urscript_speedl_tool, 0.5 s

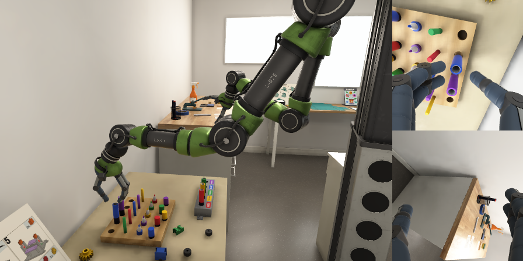R 84 273 1353, -62 54 56, -40 -84 37, 126, tips 0 -75 146, 12 74 147, -12 74 147. L -286 468 778, 6 100 0, -100 6 2, 34, tips 0 26 145, 12 -25 147, -12 -25 147. Base. Camera 594, 0 28 96, 100 0 0

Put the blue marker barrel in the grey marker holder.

speedl(in_tool([0.000, 0.000, 0.000, 0.00, 0.00, 0.00]), a=5) # right
rq_move(0) # right
set_thumb([0.000, 0.000, 0.000]) # right
set_index([0.000, 0.000, 0.000]) # right
set_middle([0.000, 0.000, 0.000]) # right
speedl(in_tool([0.000, 0.000, 0.047, 0.00, 0.00, 0.00]), a=5) # left
rq_move(227) # left
set_thumb([0.000, -0.024, 0.000]) # left
set_index([0.000, 0.024, 0.000]) # left
set_middle([0.000, 0.024, 0.000]) # left
set_base([0.000, 0.000, 0.000])
